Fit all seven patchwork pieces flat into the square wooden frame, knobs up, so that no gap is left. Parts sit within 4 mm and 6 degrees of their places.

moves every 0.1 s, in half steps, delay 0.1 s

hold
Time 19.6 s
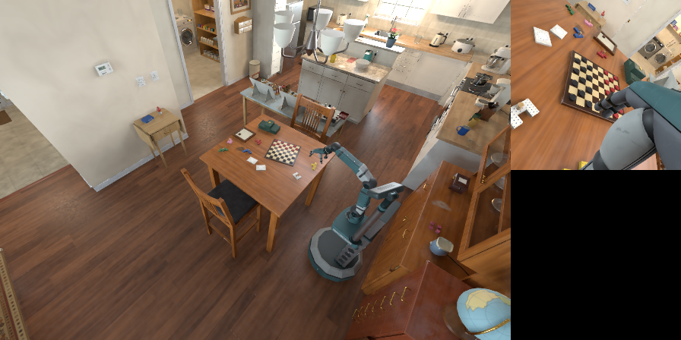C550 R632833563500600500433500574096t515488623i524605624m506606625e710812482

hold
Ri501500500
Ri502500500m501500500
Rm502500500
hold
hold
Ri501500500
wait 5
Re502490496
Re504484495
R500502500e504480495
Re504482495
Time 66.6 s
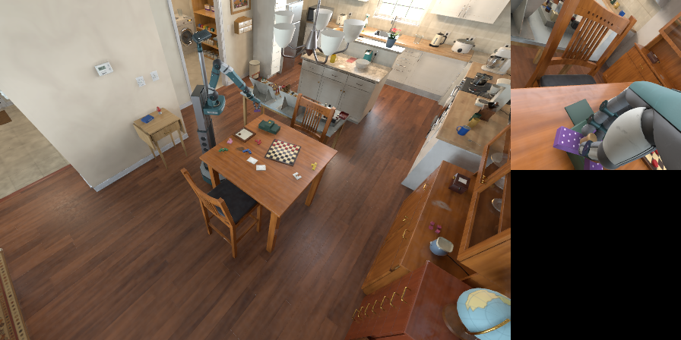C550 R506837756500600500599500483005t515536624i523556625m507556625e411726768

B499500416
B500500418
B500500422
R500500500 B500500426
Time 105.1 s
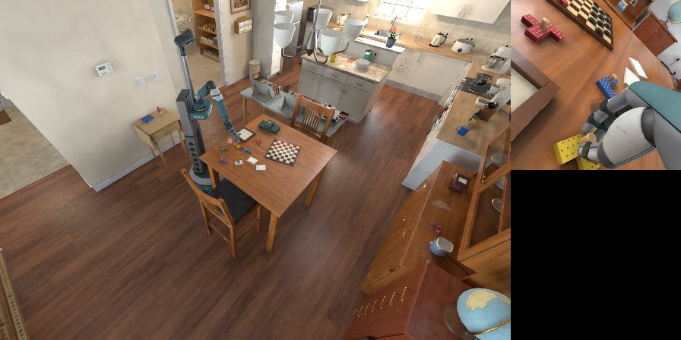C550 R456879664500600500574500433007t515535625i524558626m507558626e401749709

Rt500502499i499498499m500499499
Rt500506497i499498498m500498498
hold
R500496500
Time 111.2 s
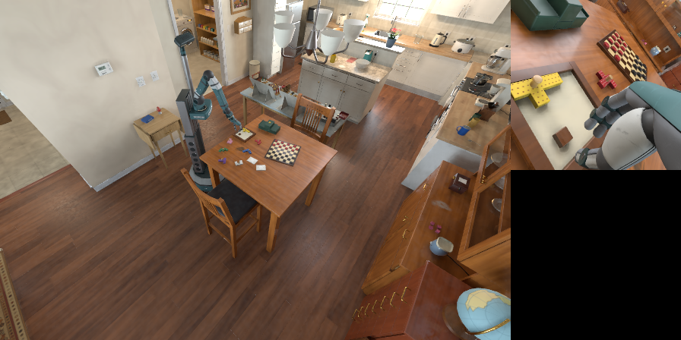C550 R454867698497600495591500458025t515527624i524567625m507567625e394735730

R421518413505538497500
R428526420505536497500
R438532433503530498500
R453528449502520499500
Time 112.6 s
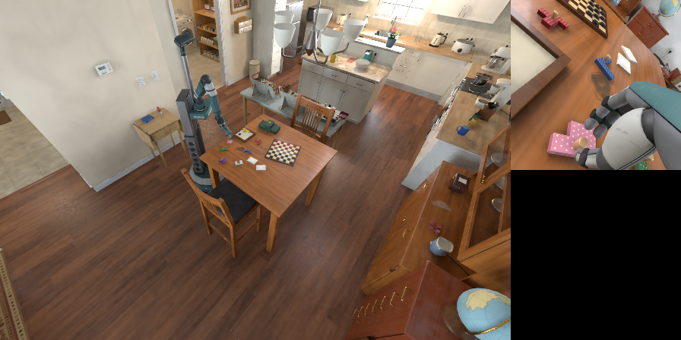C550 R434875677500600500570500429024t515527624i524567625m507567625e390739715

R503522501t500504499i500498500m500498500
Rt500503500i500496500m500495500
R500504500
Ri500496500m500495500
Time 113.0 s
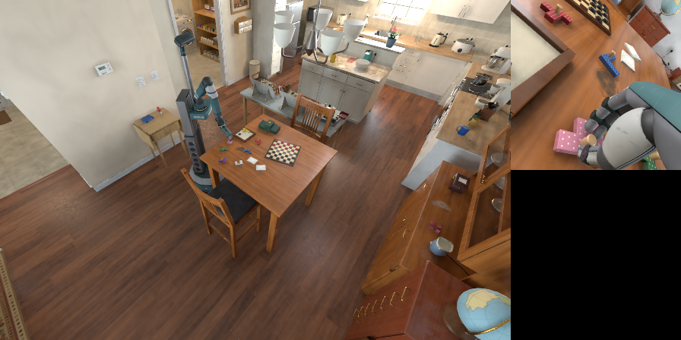C550 R434879677500600500571500429017t515532624i523565625m507564625e393742713

Rt500503500i500496500m500495500
Ri500496500m500495500
Rt500503500i500496500m500495500
Rt500499500i500495500m500499500
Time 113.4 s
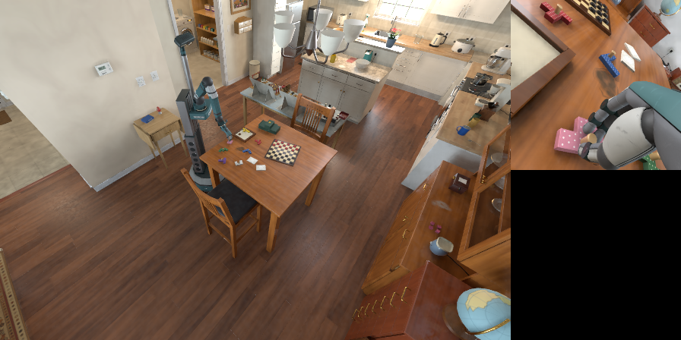C550 R434879677500600500571500429009t515535624i523559625m506558625e393742713

R500498500i500495500m500501500
R502492499498498501500t500502499i500500499m500498499
R503486501498492504500t500506499i500500499m500497499
R508480502490472514500t500505499i500502500
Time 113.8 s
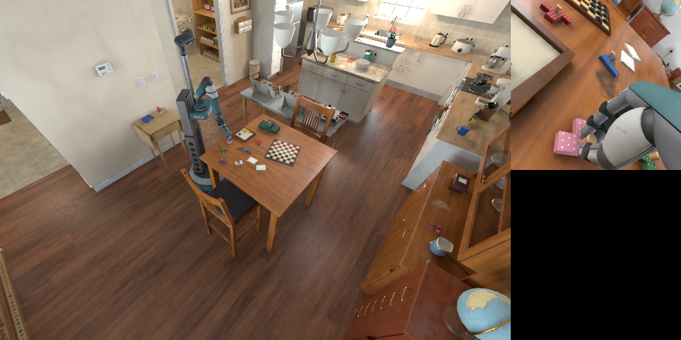C550 R434879677500600500571500430007t515534624i524555625m506557625e393742713

R515478502481450526500
R521480503478434536500i500499500
R522484505479426542500
R522488505483422544500
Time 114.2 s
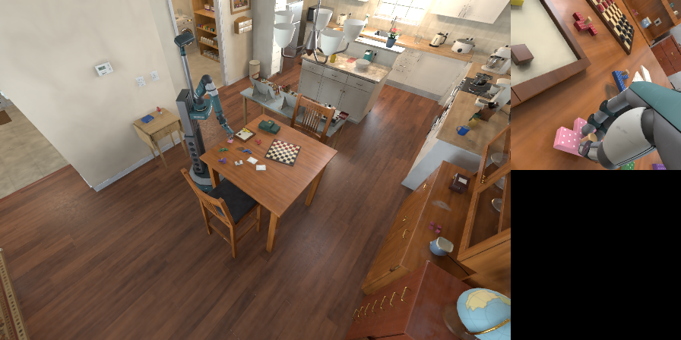C550 R436875676485598486589507454006t516536624i524557625m507556626e391739717

R521490503487422546500
R521492503494422546500
R518494503502422548500
R518494503508422550500
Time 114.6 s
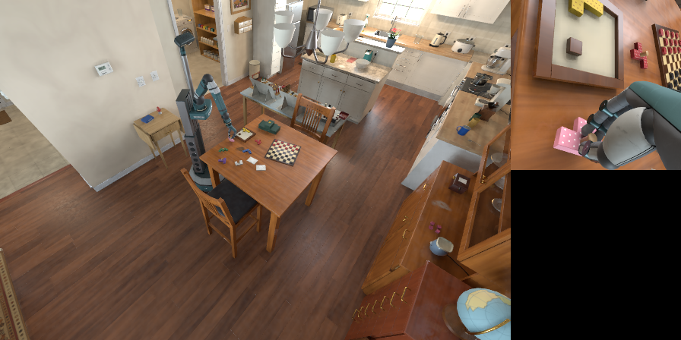C550 R440872676469588464593536506005t516536624i524557625m507556626e394739719

R515494502514422548500t500504499m500496499
R514494500520424546500
R513496499525424543500i499499499
R513500494533424541500
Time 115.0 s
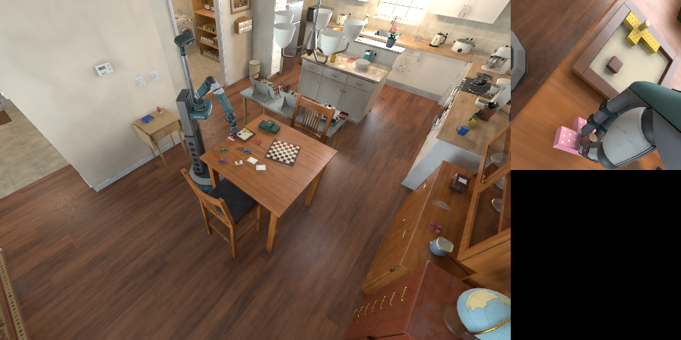C550 R443870676464580452558559556005t516536624i524557625m507556626e400745717

R511506495537426536500
R511512495539428532500
R511516495539436525500
R507518496529456515500
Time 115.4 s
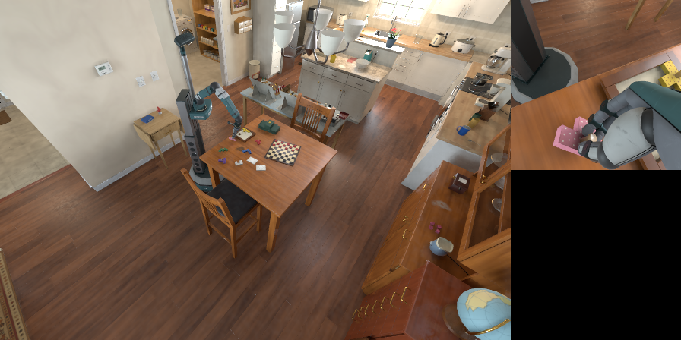C550 R445871675469584454503549587005t516536624i523557625m507556626e410756712

R502518496516478506500
R498516494507494503500
R495516492
R495518489500504500500
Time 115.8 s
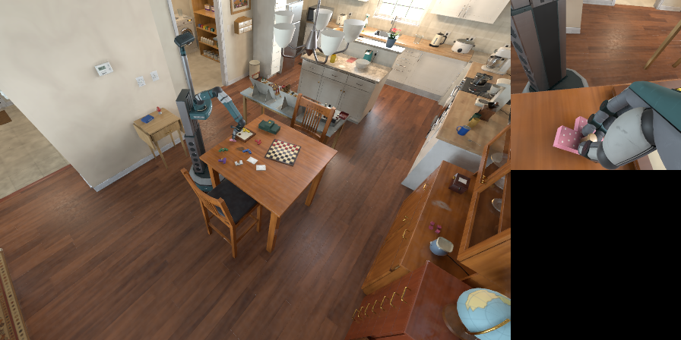C550 R446875674472588461481535592005t516536624i523557625m507555626e414764708

R495518489
R495516492
R497512495500502500500t499505499m500498499
Rt499503499i500499500m500500501
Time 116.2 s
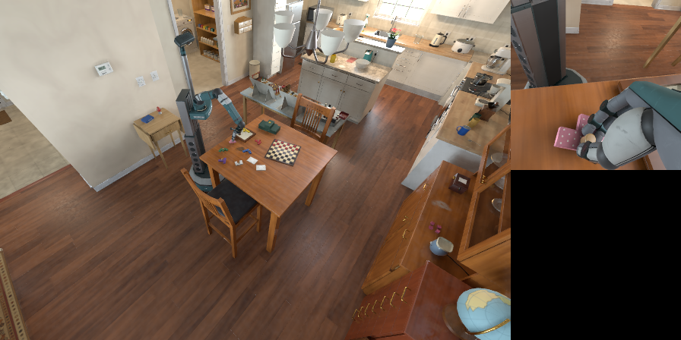C550 R445878672471588462483534592007t517533625i523557625m507554625e414766706

R503502501t501500500i500501500m500503501
Rt501497500i500503500m500506502
Rt501495500i500504500m500508501
Rt500492500i500509500m500514501
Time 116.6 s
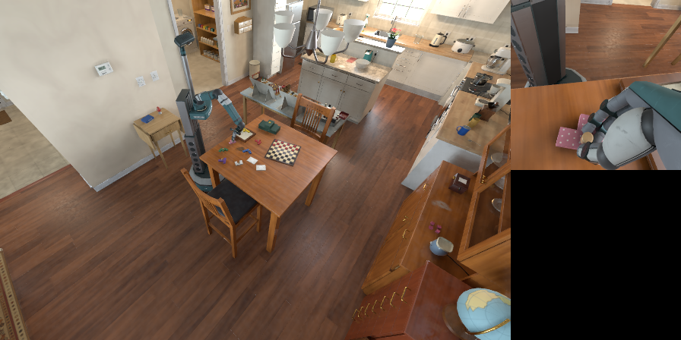C550 R445879671471588462484535592009t516533625i524559625m507555625e414767706

Rt499495500i500506500m500514500
Rm500513500
Rm500511501
Rm500509502
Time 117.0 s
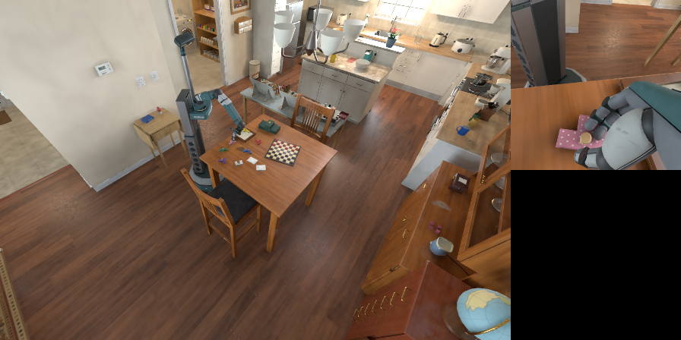C550 R445879671471588462484535592024t516526625i524566625m506564623e414767706

R501502502m500509503
R501500502
Rm500508504
R499500503
R499498503m500506503
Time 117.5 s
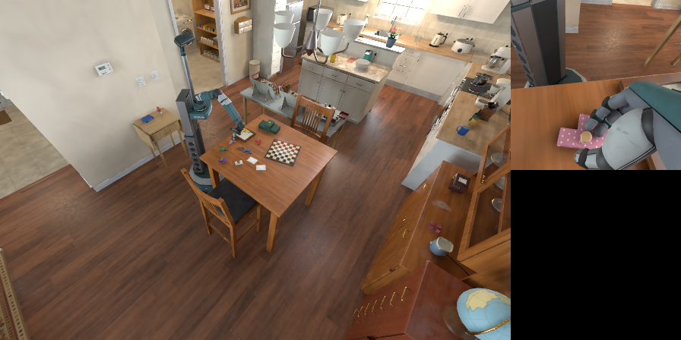C550 R445878671471588462484535592026t515526625i524566625m506568624e414767706

R499492503496504498500
R499488503490514495500m500504502
R500486504472540489500
R500488504458566479500m500495499
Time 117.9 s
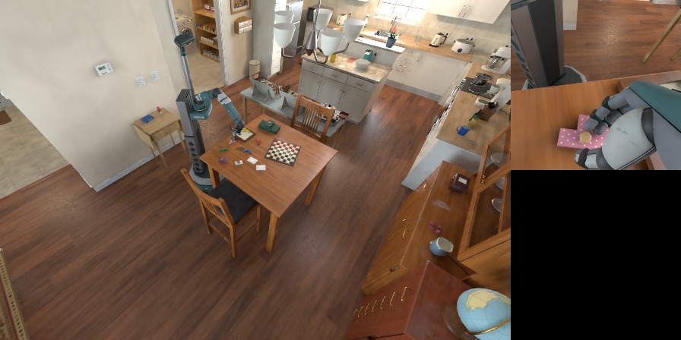C550 R445877671471587460488538592028t515526625i524566625m506573627e413764707

R499490503453582468500m500494498
R498494501457586459500
R499496498463588453500
R499498498469588448500m500499500
